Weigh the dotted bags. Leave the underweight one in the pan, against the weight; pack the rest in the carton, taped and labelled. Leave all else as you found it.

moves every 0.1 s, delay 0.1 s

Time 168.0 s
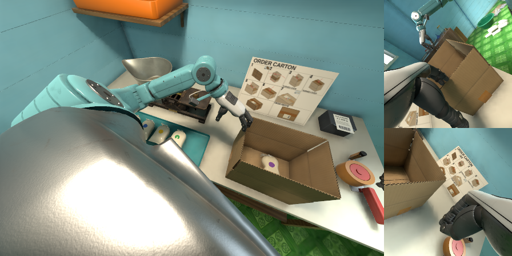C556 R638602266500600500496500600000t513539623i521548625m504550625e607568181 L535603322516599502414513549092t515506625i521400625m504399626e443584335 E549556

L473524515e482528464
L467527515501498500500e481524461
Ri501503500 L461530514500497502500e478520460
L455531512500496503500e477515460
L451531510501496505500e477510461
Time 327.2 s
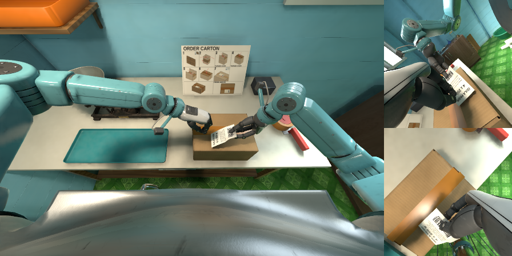C558 R540616313422562500562578500000t516541623i521552624m502549624e609586262 L510611312526597500403526500000t515459624i521449626m504450625e406548301 E500558

R508524501501500494500 L524521503
R508523500500500494500m502492496 L520522503
R507521499500500494500 L517523502
R504513500500500496500 L513523501e517513501
R501504500t500522490m501491495 L510522500
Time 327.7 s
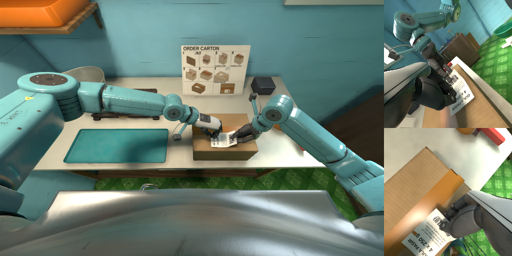C558 R544628313428570500570572500000t516542623i521552624m504550625e608587260 L521622313526597500403526500000t515459624i521449626m504450625e419557304 E500558

L507520500
L504516500
R500500500 L502509500
L500507500500500501500t501493498i499507497m500502499
R500501500500500500500 Lt502487496i499511496m500504498
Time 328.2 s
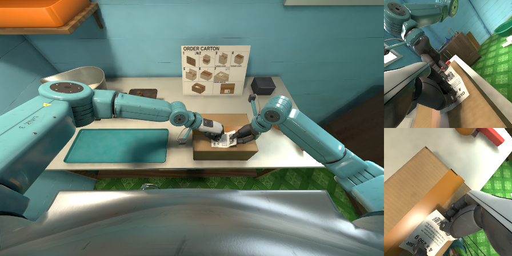C558 R545629314429571500571571500000t515541623i521551624m503551625e608588260 L524629314527596500404527500000t515458623i521449626m504450625e424562304 E500558

Lt502487495i499511495m500505498
L502506499
L507505499t501490495i499510495
L512504499i499509496m501503498
L514504499
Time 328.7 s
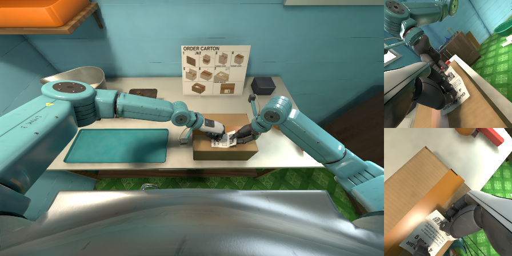C558 R545629313429571500571571500000t515541623i521551624m503551625e608588260 L526630314526597500403526500000t514455622i523450625m503452625e425562304 E500558

L515503499t501491496
Rt500522490i499486494m502489494 L515503500i498508497
L514503500
Ri497488494 L509503499i497509496
Ri494491495 Lt502490496
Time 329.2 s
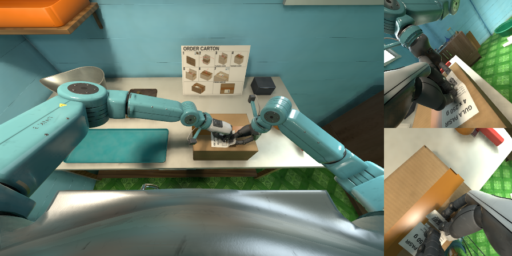C558 R544629313429571500571571500000t517540624i527550624m502549625e608588260 L534630314526597500403526500000t515455622i523450625m504451624e432563304 E500558

R500500502
Ri498487494 Li498510496
Rt500517493i499490496m503491495
R501499501t500506498i499496499m501497499
R501498501t500499500i499501500m500501500 Li499509496
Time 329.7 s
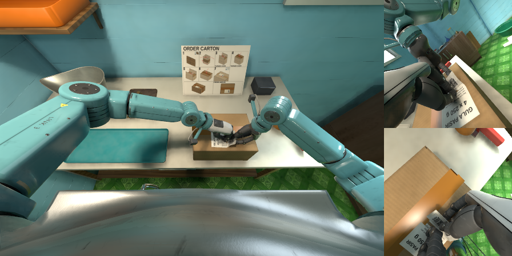C558 R544629313429571500571571500000t516541624i522551624m502550625e608588260 L534630313526597500403526500000t515455622i522450625m504451624e433563304 E500558

R502497501i500502500m499501500 Lt501491496
R503496501t500498499i500502499m500501499 Lt501493497i499507497m500502499
R506496501t500498500i500502499m500501499 Lt501492496i498508497m500503499
R509497501t500494501i500505500m500506499 Lt501491497
R511497501i500507500m500509500
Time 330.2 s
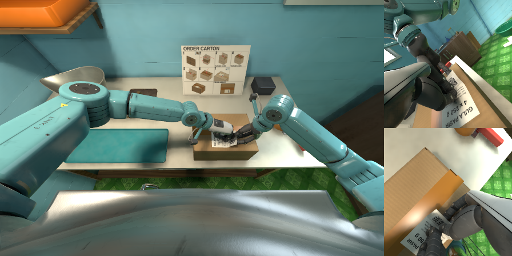C558 R545628313429571500571571500002t516538623i522556625m501555626e609587260 L534630313526596500404526500000t515455622i523450625m504451624e433563304 E500558

R512497500i499508500m502509499 Li497509496
R511498500i499505500m502504500 L501503500
R509499500t500499500i500500501m503500500 L502503500
R509499501m502498501 L503504500t502490496
R508499501i500497500m501498500 L504504500i498510496m501504498
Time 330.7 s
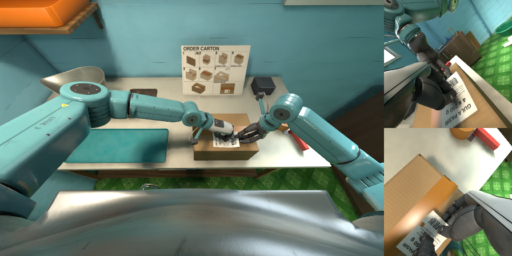C558 R551626313429571500571571500014t516534624i521563625m504563625e612585258 L535630314526597500403526500000t514455622i522450625m504451625e433563304 E500558

R505499500 L505504500e506499501
L504504500t503490497
hold
L501504499
Li500512495m500504498
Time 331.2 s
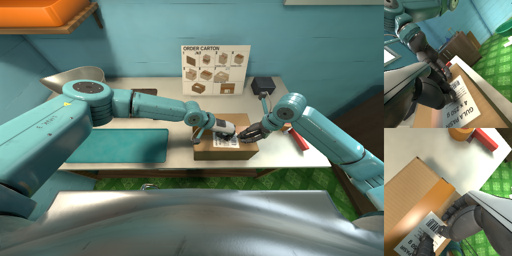C558 R552626313429571500571571500013t516534624i521561625m504561625e613584257 L536630314526597500403526500000t514455622i520449626m505451625e435562305 E500558

hold
Lt503490496
hold
R501500500
R502500500
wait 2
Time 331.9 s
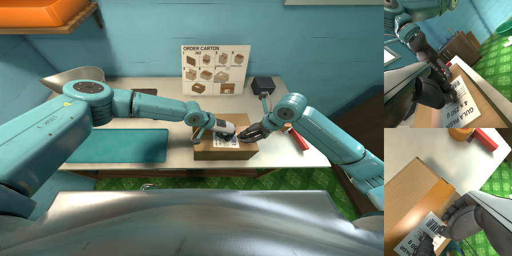C558 R553626313429571500571571500013t516534624i521561625m504561625e613583257 L536630314526597500403526500000t514454622i522450625m504451625e435562305 E500558

hold
R515489500 L502505499
R531477501t499496500i500503500m500503500 L504505499
R539470501t499491500i500509500m500508500 L507505499
R541467500t500486500i500514500m500513500 L510505499500499500500
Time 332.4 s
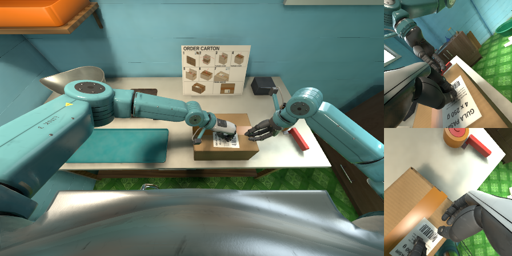C558 R561619313429571500571571500016t515532624i521562625m504563625e618579255 L538630314526597500403526500000t514454622i522450625m504451625e436563305 E500558

R544463500t500484500i500515500m500514500 L511505499
R547461501m500511500 L511505499
R548460502 L511505499
R545463501i500502500 L511505500m500505498
R528477501 L512505500t502496499i498508497m500503499
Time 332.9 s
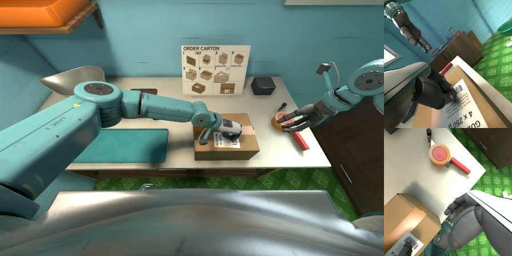C558 R586598313429571500571571500049t515515624i521579625m504579625e629560248 L543630314526596500404526499000t514455622i522450625m504451625e441563304 E500558

R510493501 L512505499t501499500i498506498m500502499
L508506499
hold
hold
hold
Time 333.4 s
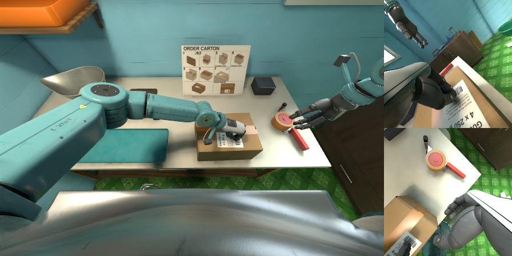C558 R590594313429571500571571500050t515514624i521579625m504579625e631554246 L546629314526596500404526499000t514456623i521449626m504452625e445564304 E500558

Lt502497499
hold
R502501501
hold
Lt501498499i500506498
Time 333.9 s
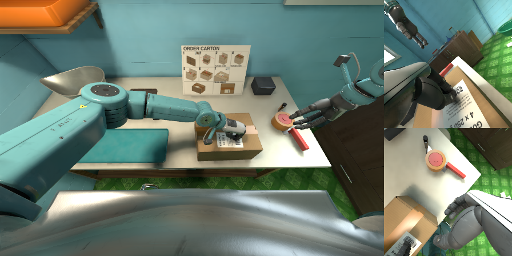C558 R590594314429571500571571500050t515514624i521579625m504579625e631554246 L546629314526596500404526499000t514457623i521450626m504452625e445564304 E500558

R501501501
Li500505498
R501501501 L502506499m500501499
L506506500m500501500
L511506500500499501500t501498499
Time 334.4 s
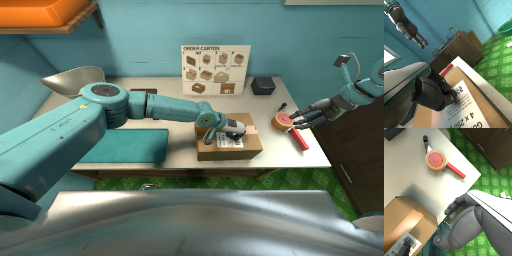C558 R590595314429571500571571500050t515514624i521579625m504579625e631555246 L547629314526596500404526499000t514458623i522452625m504452624e445564304 E500558

L513506500500498500500i500502499e511508495
L511506500500498500500t501497499i500501500e508511494
L503506499
L494506499t501497499
L489506499i500501499
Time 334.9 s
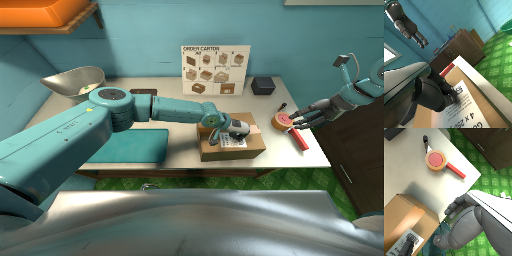C558 R590595314429571500571571500050t515514624i521579625m504579625e631555246 L550630314526597501404526497000t514457622i522451625m504452625e448566302 E500558

L485505499i499501499m501501499
L483505499t501497500i499502499
L483505500t501496499i499503498
L483505500t502495499i499504498m500502499
L483505499t502494498m500503498
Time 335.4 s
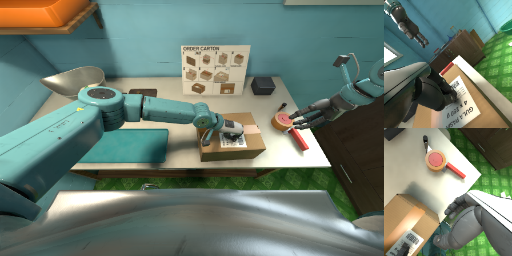C558 R590595314429571500571571500050t515514624i521579625m504579625e631555246 L544630314527596501404527497000t513456622i522451625m504450625e442566303 E500558

L483505499t503493498i499506497m500504498
L483505499t503492498
L484505500t503491498i498508497m501505498
L483505500t503491497i498508496
L483505499t504490496
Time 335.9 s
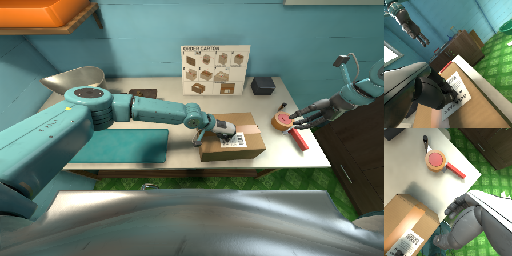C558 R590595314429571500571571500050t515514624i521579625m504579625e631555246 L536630313527596501404527497000t513454622i522452625m504449625e434566303 E500558

L483505499m500506497
L483505499e487496500
L484505499t503491497
L489505500
hold
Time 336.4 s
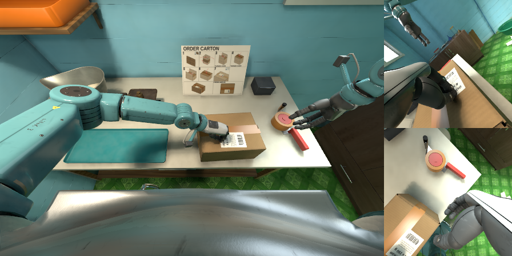C558 R590595314429571500571571500050t515514624i521579625m504579625e631555246 L529630313527596502404527497000t513453622i523451625m504449625e427564303 E500558

hold
hold
L496492500499498501500t503494498i498507497m501505498
L494480499499497501500t502499500i499504499m500503499
L487469498t501507501i500497501m500495501
L476467497500499501500t501520502i501483502m500485502
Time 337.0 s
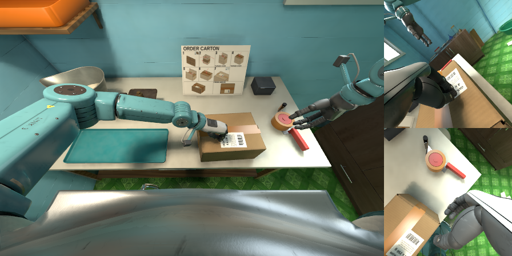C558 R590595314429571500571571500050t515514624i521579625m504579625e631555245 L527626313526596501404526495000t514454622i523450626m504449626e424563303 E500558

L466467497t501526502i501474501m499476502
L459469497t500527501i500476500m500477500
L456471497i498485498m500486498
L457471496t500508499m501493498e458473484
L457471496i499497499e459474480
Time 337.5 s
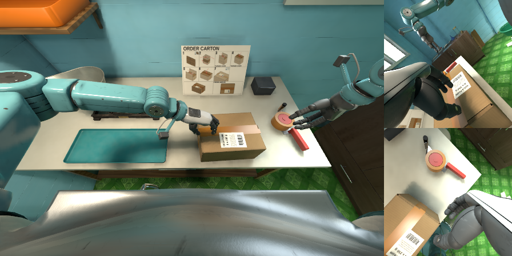C558 R590595314429571500571571500050t515514624i521579625m504579625e631555245 L509609311526597502404526494046t514484624i523423626m503423626e404551299 E500558

L460473497t501500500i499499500e462480477
L475483498e476489484
L491494499e491495494
hold
L501500501500500500500
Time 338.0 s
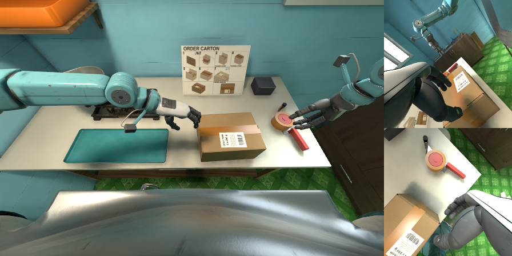C558 R590595314429571500571571500050t515514624i521579625m504579625e631555246 L493598310526597502404526494051t515486624i521421626m504420625e390543291 E500558

hold
hold
hold
hold
hold
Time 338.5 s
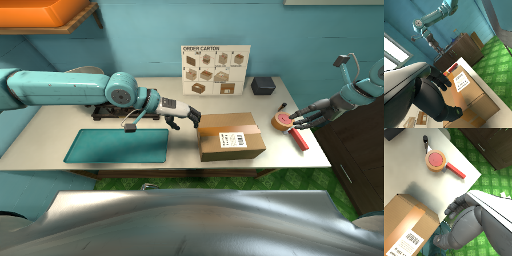C558 R590595314429571500571571500050t515514624i521579625m504579625e631555245 L493598310526597502404526494050t515486624i521421626m504420625e390543291 E500558

hold
hold
hold
hold
hold
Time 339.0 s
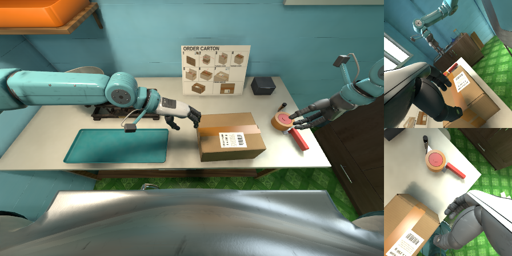C558 R590595314429571500571571500050t515514624i521579625m504579625e631555245 L493598310526597502404526494050t515486624i521421626m504420625e390543291 E500558

done
